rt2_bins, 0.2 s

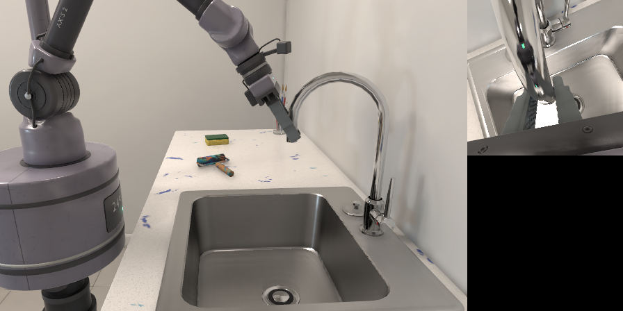R 597 -99 1134, 52 -11 -85, -20 -98 0, 23. Camera 421 -885 1331, 5 95 -30, 100 -6 -1

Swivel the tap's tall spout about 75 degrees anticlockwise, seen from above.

0 124 100 128 128 128 141 210
